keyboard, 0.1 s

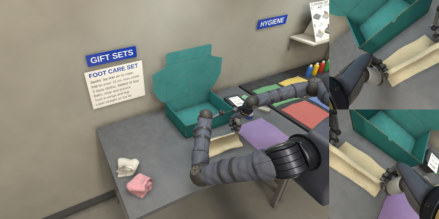R 390 923 1050, 4 94 -33, -45 31 83, 1, tips 17 42 122, 21 58 124, 4 57 124, -12 54 121, -28 56 109. L 200 920 972, 22 94 -24, 34 -31 -89, 0, tips 16 -42 123, 21 -57 125, 5 -56 125, -13 -52 122, -27 -53 110. Base. Camera 1809, -2 58 81, 100 3 0

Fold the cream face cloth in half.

R> a1 f5 w5 k1 x1 L> a2 f4 w5 k1
